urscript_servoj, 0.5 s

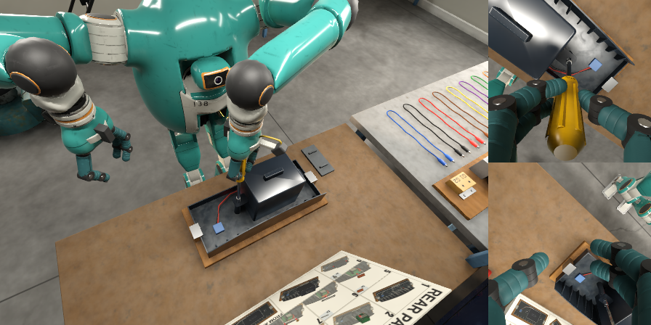R joints 112 96 -83 122 115 -94 -85, 337 -316 295, 0 0 -100, -69 72 0, 40, tips 0 -29 145, 12 28 147, -12 28 146. L joints 119 26 -86 73 -66 86 16, 454 -67 268, 1 -1 -100, 59 -81 1, 12, tips 0 15 144, 12 -11 145, -12 -17 146. Torso joints 485. Base. Camera 704 -227 742, -46 31 -83, 47 88 6
servoj([1.9464, 1.6809, -1.4567, 2.1263, 2.0124, -1.6336, -1.4850]) # right
rq_move(173) # right
set_thumb([0.000, -0.029, 0.145]) # right
set_index([0.012, 0.028, 0.147]) # right
set_middle([-0.012, 0.028, 0.146]) # right
servoj([2.0765, 0.4495, -1.5025, 1.2736, -1.1433, 1.5038, 0.2831]) # left
rq_move(231) # left
set_thumb([0.000, 0.015, 0.144]) # left
set_index([0.012, -0.011, 0.145]) # left
set_middle([-0.012, -0.017, 0.146]) # left
set_torso([0.485])
set_base([0.000, 0.000, 0.0000])

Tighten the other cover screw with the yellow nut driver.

rq_move(174) # right
servoj([1.9988, 0.4400, -1.3742, 1.2833, -1.2537, 1.5770, -0.8537]) # left
rq_move(255) # left
set_thumb([0.000, -0.002, 0.136]) # left
set_index([0.012, -0.002, 0.142]) # left
set_middle([-0.012, 0.002, 0.138]) # left
set_base([0.000, 0.000, -0.0002])
